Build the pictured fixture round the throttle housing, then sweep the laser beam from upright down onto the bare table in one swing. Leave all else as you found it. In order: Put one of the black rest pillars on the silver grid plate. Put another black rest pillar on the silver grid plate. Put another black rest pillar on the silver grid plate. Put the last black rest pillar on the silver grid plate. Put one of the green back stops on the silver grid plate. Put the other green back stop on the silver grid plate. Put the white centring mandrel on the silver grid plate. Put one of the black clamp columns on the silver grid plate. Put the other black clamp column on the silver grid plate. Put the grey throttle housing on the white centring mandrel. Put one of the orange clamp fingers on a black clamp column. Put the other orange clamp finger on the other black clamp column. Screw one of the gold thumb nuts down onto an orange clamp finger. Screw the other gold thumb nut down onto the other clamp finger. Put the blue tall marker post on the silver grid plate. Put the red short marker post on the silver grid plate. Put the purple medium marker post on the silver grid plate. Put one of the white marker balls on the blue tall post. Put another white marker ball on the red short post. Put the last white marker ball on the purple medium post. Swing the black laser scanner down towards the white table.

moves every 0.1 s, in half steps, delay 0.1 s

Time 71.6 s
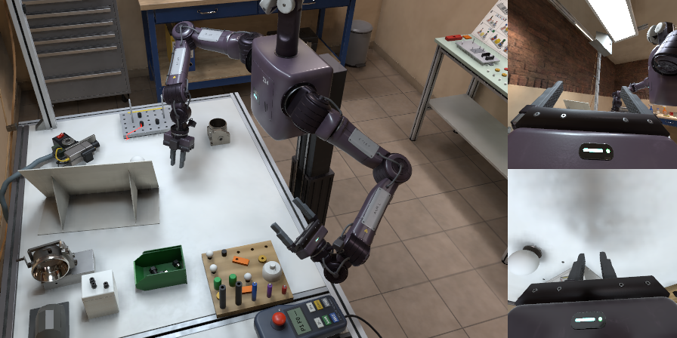C541 R433804604489597476592501462027e439708689 L528739483431443545555500584110e612732522

B496514500
B492527499
B488539499
B486546499
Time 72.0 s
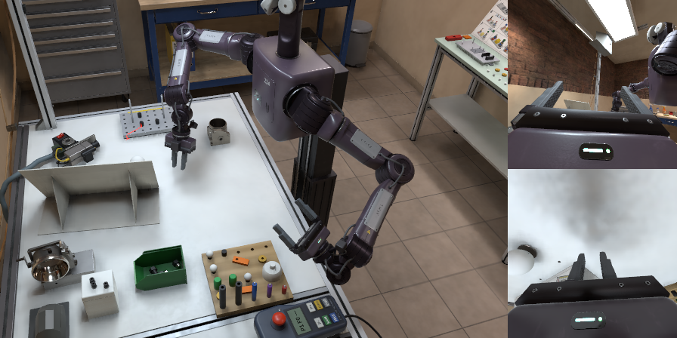C541 R438804599490596476592500462027e446708681 L532738478431444545555500583110e619732513

B486547500
B487542499
B490532499
B494518499
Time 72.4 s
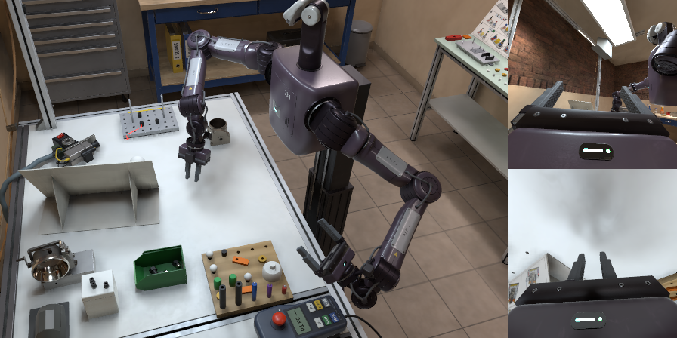C541 R452803582489597477592501462027e457708669 L546740461431443545555500583110e629732501

hold
hold
hold
hold
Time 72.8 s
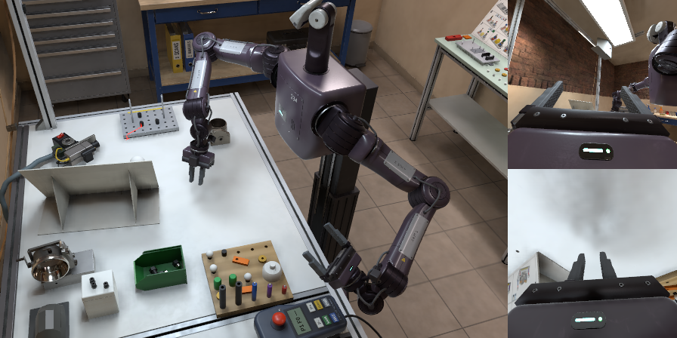C541 R453804581490597476592500461027e460708666 L548739460431444546555500583110e632733498

hold
hold
hold
hold
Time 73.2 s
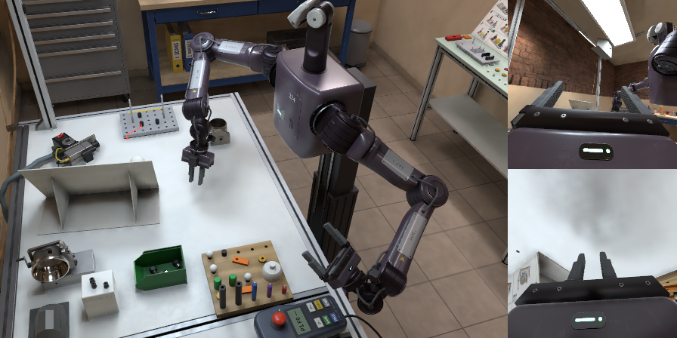C541 R454804580489597476592501461027e460708666 L548739459431443545555500583110e632732498

hold
hold
R511498479500500500504
R521496453
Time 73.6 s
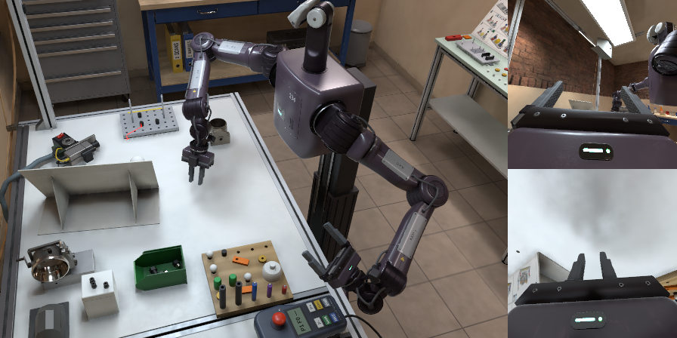C541 R454804580489597476592501461027e460708666 L548739459431443545555500583110e632732498

R533494422
R543494396e461512389
R547494383e466510370
R548492379e481512361
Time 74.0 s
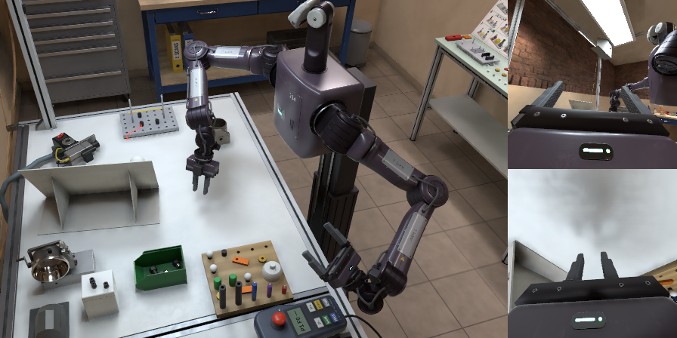C541 R462803561490597476592501462031e452711641 L548739459431443545555500583110e632732498

R550490377e495516361
R552490377e509512362
R552492379e520510369
R552492379e534510372
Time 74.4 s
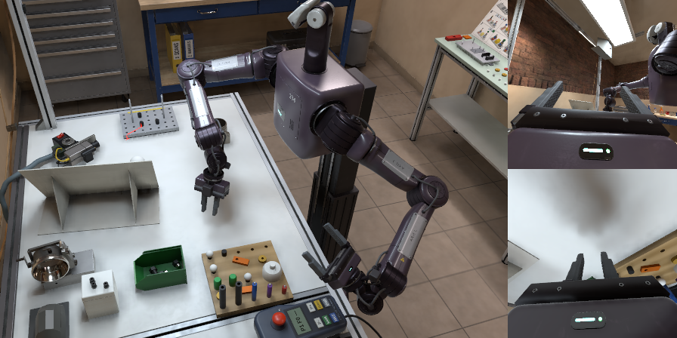C541 R473801533489597477592501461031e453713611 L548739459431443545555500583110e632732498

R547492385e541506384
R543492396e546502399
R533498426e541502426
R521504455498500500500
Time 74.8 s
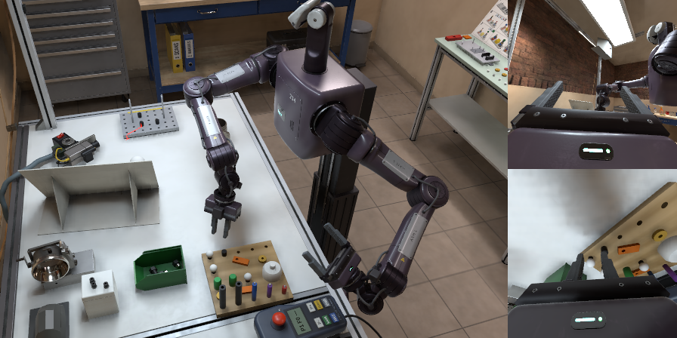C541 R482800511490597477592501461031e461714593 L548739459431443545555500583110e632733498

R509514481
R502520496
R500512500
hold
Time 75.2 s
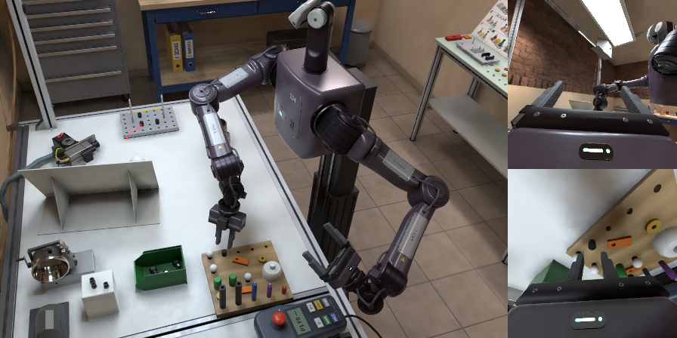C541 R484804504490597476592500461031e465716587 L548739459431443545555500583110e632732498

hold
hold
hold
hold
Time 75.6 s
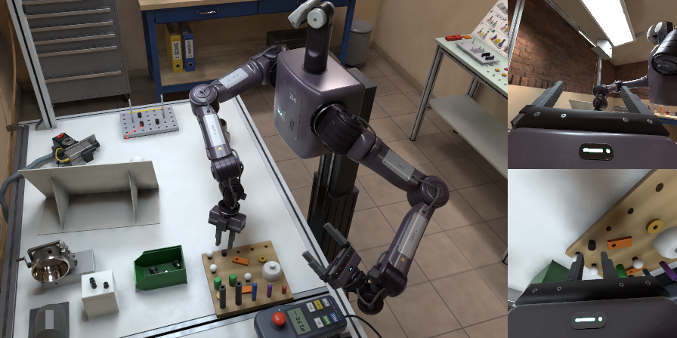C541 R484804504490597476592500461031e465716587 L548739459431443545555500583110e632732498

hold
R502520504500498500500
R502540504
R502548504
R500542504
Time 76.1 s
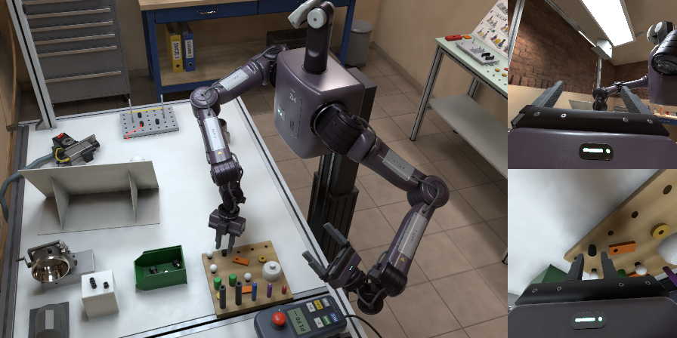C541 R484810504490597476593500462031e466719587 L548739459431443545555500583110e632732498

R502524502
hold
hold
R502498504500500498478
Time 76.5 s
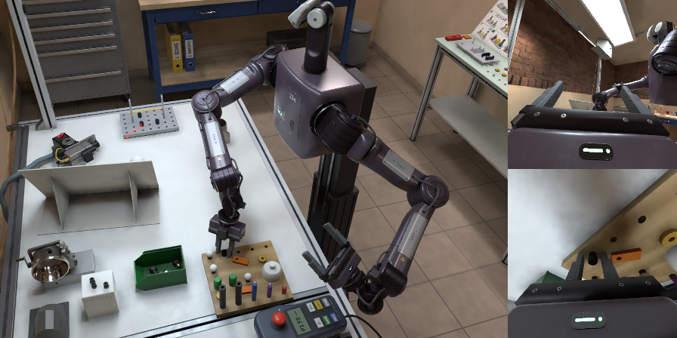C541 R484814504490597476593500462031e467722587 L548739459431443545555500583110e632732498

hold
hold
hold
R502498502
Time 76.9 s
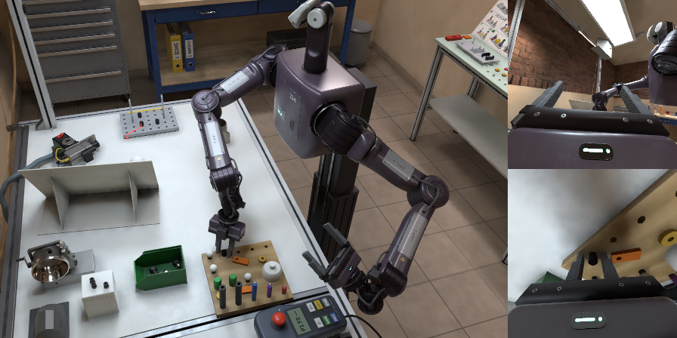C541 R484814504491597476593499462026e467722587 L548739459431443545555500583110e632732498

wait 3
R502498502500500500493
R502496502
R500480502
R498460506e490476503
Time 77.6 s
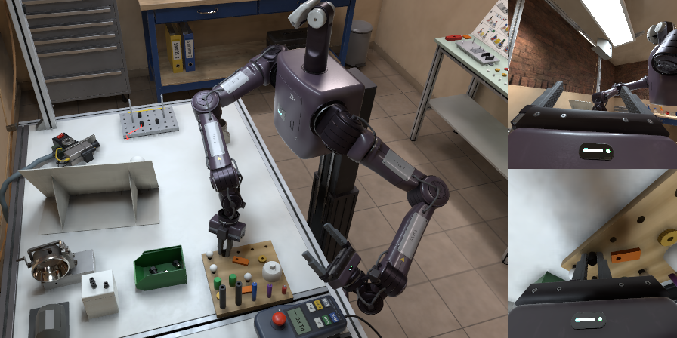C541 R484814504491597477593499462017e467721587 L548739459431443545555500583110e632732498

R490444525500506502500e479468517
R481438549500512502500e468470538
R465450584500518500500e456478569
R451466611500522500500e452484593
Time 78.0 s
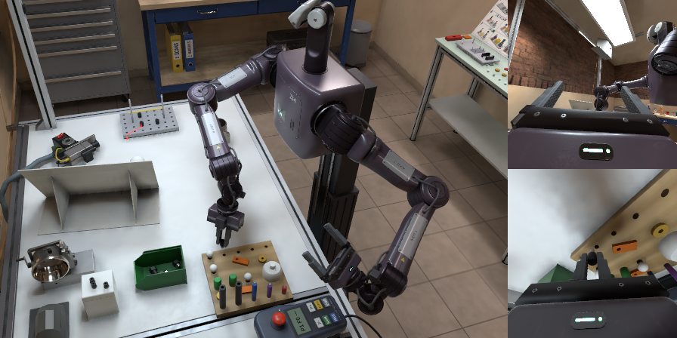C541 R481802511489597476590500457017e459715596 L548739459431443545555500583110e632732498

R446476625500526500500e457486606
R446480625500528500500e467488610
R446480623502528500500e475488615
R448480623502528500500e487486613
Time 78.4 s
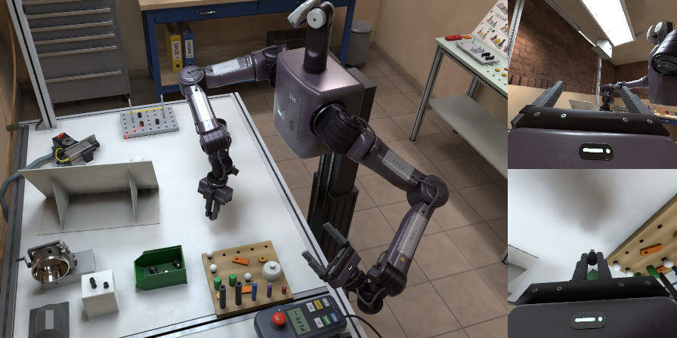C541 R469797537484596479580500440017e451712621 L548739459431443545555500583110e632732498

R448482625502528500500e497482618
R446482627500528500500e508478627
R446482627500528500500
R446480625500528500500
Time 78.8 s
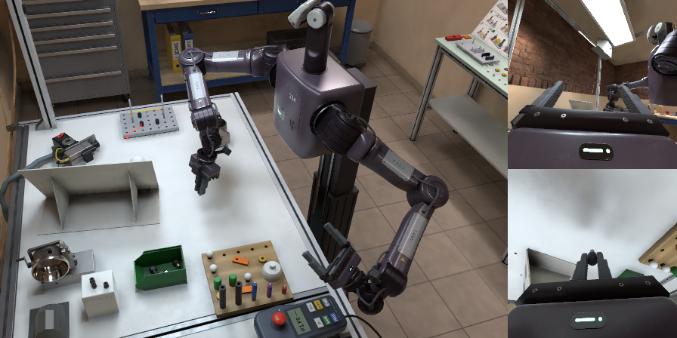C541 R458793560481596482567500426017e452709642 L548739459431443545555500583110e632732498

R446480623502526500500
R448480623502526500500
R448480625500528500500
R448480625500528500500e570478595
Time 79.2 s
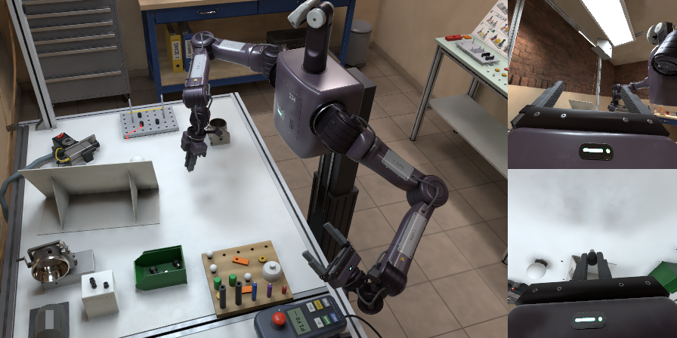C541 R446789587477597487551500414017e461706668 L548739459431443545555500583110e632732498

R448480625500526500500
R446480623500526500500
R448480623502528500500
R448480623502528500500
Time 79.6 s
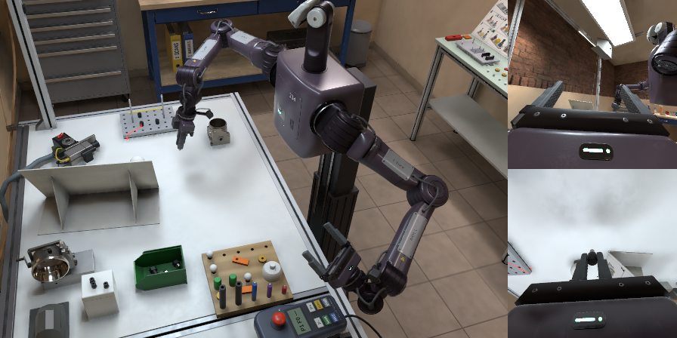C541 R433784618475597492529500404017e481702690 L548739459431443545555500583110e632732497

R446480623500528502500
R448480625500528502500
R448480625500528500500
R448480623502526500500
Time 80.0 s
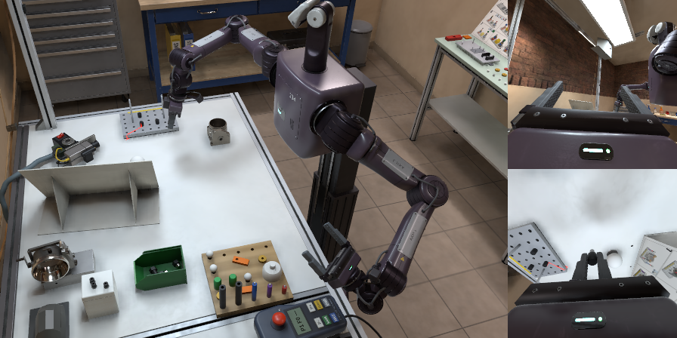C541 R422780642474596497511500401017e491701696 L548739459431443545555500583110e632732497

R448480623502526500500
R448480623502528500500
R450480623500528502500
R450482621500528502500
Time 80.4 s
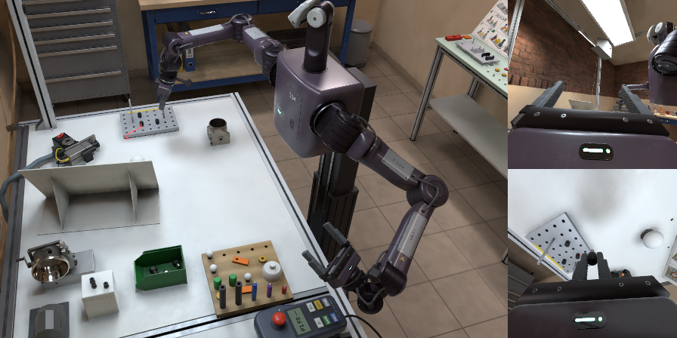C541 R409776672475597503488500401017e494701697 L548739459431443545555500583110e632732497

R453496617502526500500
R455520609502524500500
R463564586502520502500
R474600561502514502500
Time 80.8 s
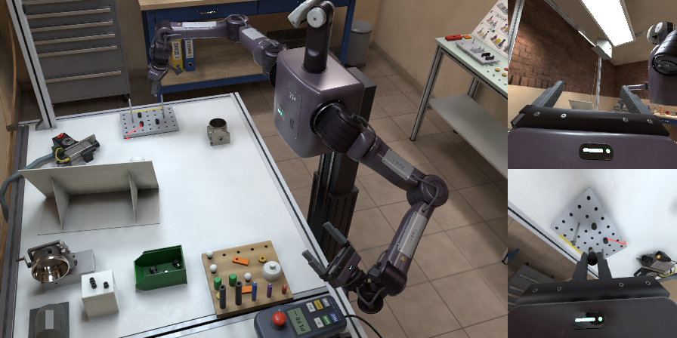C541 R398778697476597507469499405017e487702694 L548739459431443545555500583110e632732497

R481610545502510502500e458516473 Le500502500
R488600533502508502500
R491570517
R500550504500502500500
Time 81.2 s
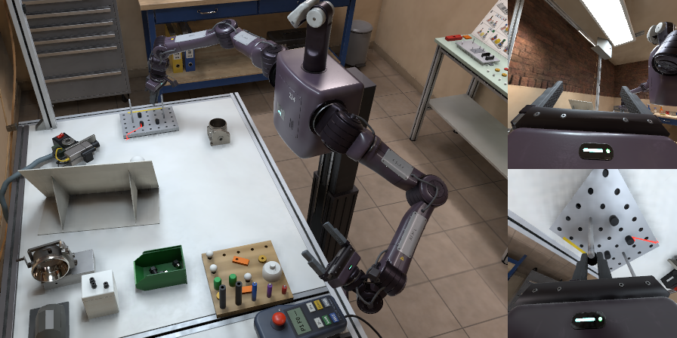C541 R394801707476597510462500407017e479706688 L548739459431443545555500583110e632732497

R502532498
R504524496
R504512498
hold
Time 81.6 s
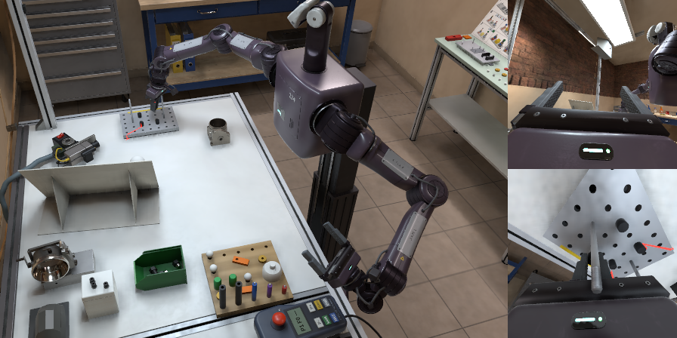C541 R394807707476597510461500408017e477708686 L548739459431443545555500583110e632732497

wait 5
R504502496
R506504494
R506506492
R502496500500500500500
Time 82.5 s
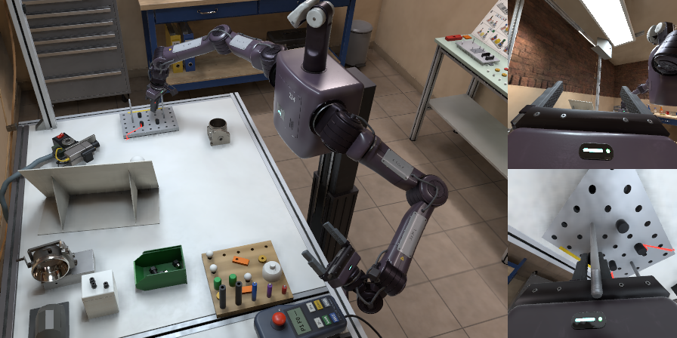C541 R394808707477597509461499408017e476709686 L548739459431443545555500583110e632732497

R502496500
hold
hold
hold
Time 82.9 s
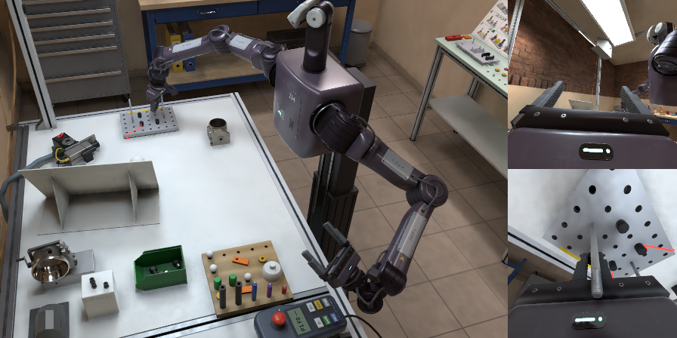C541 R394808707477597509461500408017e476709685 L548739459431443545555500583110e632732497

hold
R502490496
R504484494
hold
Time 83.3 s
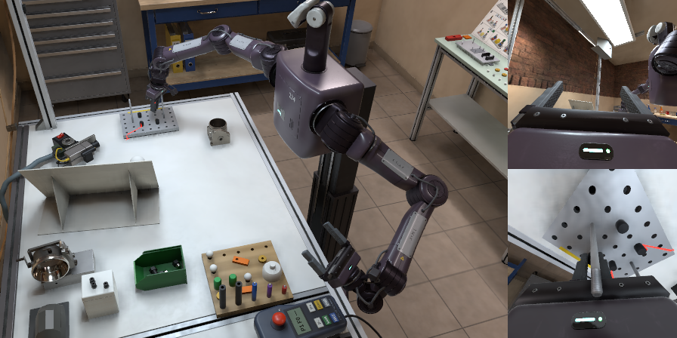C541 R394807707477597509461500408017e477708686 L548739459431443545555500583110e632732497

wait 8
R504496498
hold
R504496496
hold
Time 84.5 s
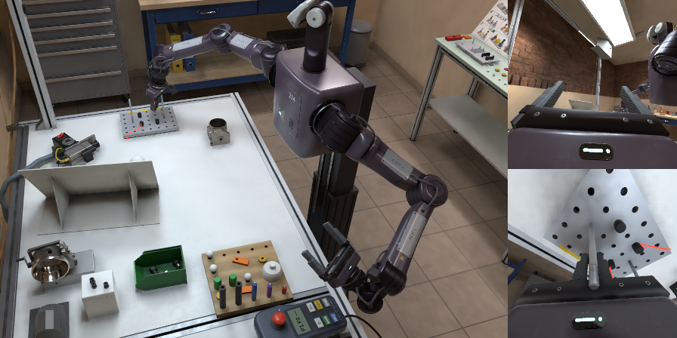C541 R394806706477597509461500408017e477708686 L548739459431443546555500583110e632732497

hold
R504496498
R506498498
R506502498
R506506498
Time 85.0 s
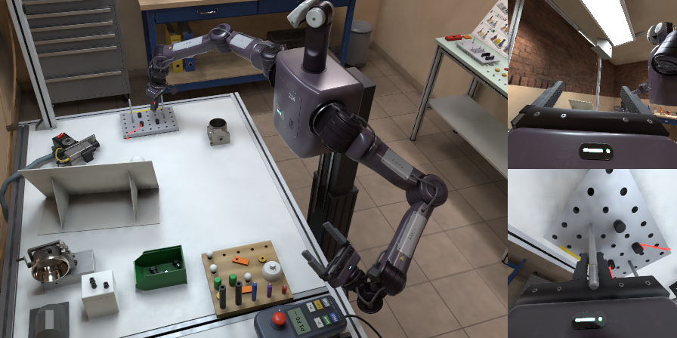C541 R394806706478597509461499408017e477708686 L548739459431443545555500583110e632732497

R504496498
hold
hold
hold
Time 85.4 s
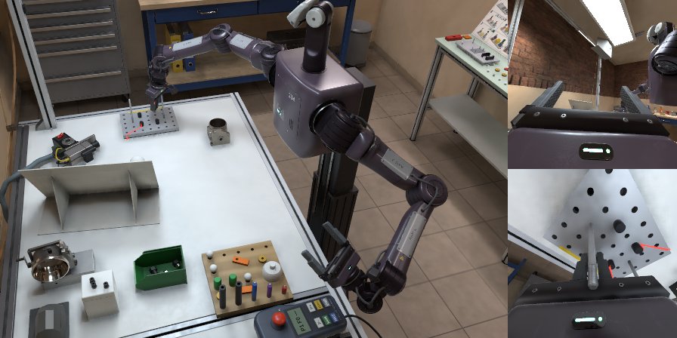C541 R394806706477597509461499408017e477708686 L548739459431443546555500583110e632732497

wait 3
R506498500
R508500502
R508504502
R508510502
R504498500500500500500
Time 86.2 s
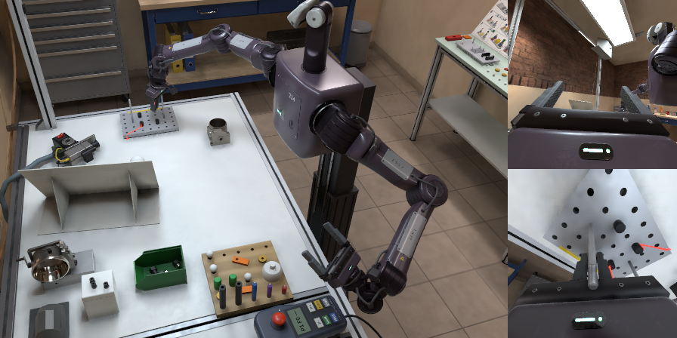C541 R394806706478597509461500408017e477708686 L548739459431443545555500583110e632732497

R504496500502500502500
hold
R506496500
hold
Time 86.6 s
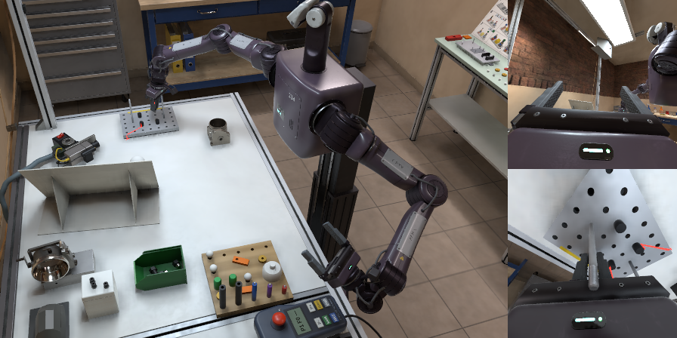C541 R394806706478597509461500408017e477708686 L548739459431443546555500583110e632732498

hold
hold
R506494500502498504500
R506492502
R506492500500500502500
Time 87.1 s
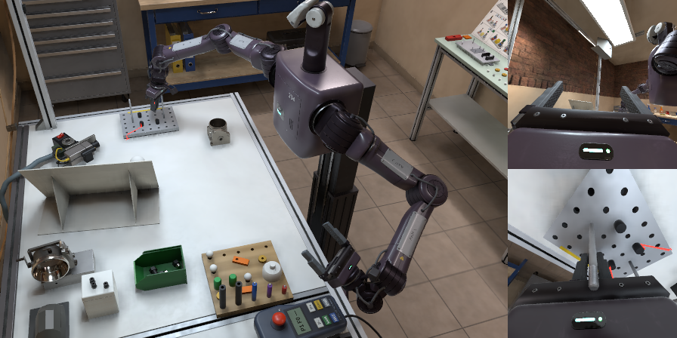C541 R394806706477597510461500408017e478708687 L548739459431443546555500583110e632732498

hold
hold
hold
hold
hold
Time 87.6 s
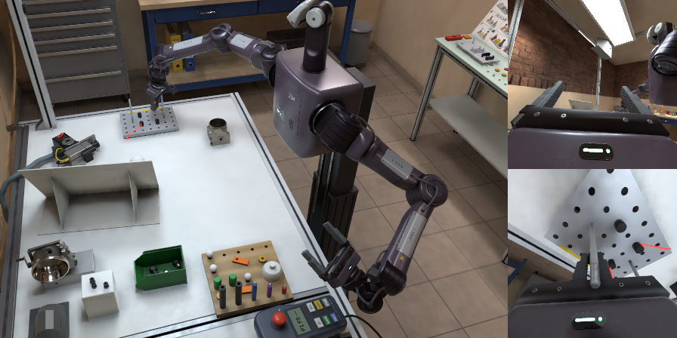C541 R394806707477597509461500408017e478708687 L548739459431443546555500583110e632732497

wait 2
R504498498
R504502498
R504506498
R502498498
R504496498
